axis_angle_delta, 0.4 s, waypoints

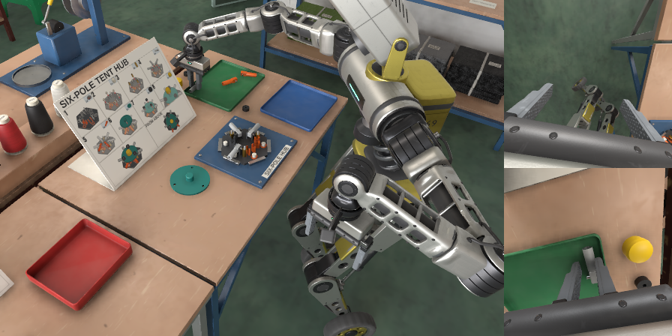R 488 -533 29, 0 0 -100, 76 -65 0, 23. L 271 377 240, 0 0 -100, 60 -80 0, 110. Base. Camera 558 859 997, -15 -68 -71, -98 18 4

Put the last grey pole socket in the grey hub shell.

right position: -0.1 0.0 -0.9; rotation: 0.98 0.20 0.00 0.5; gripper: 2.3
left position: 0.0 0.0 0.0
base: 0.0 0.0 0.0
